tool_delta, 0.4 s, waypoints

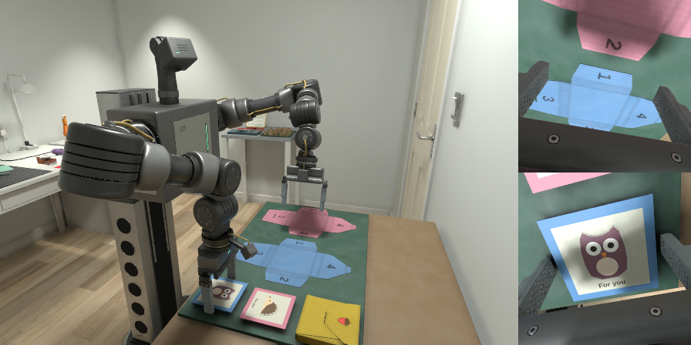R -96 492 606, 0 100 0, -33 0 -94, 110. L 131 413 905, -9 97 -23, 94 1 -34, 110. Base. Camera 521, 0 32 95, 100 1 0

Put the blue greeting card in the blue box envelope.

R500500500500500501486 L500500500499500500500 B500500500
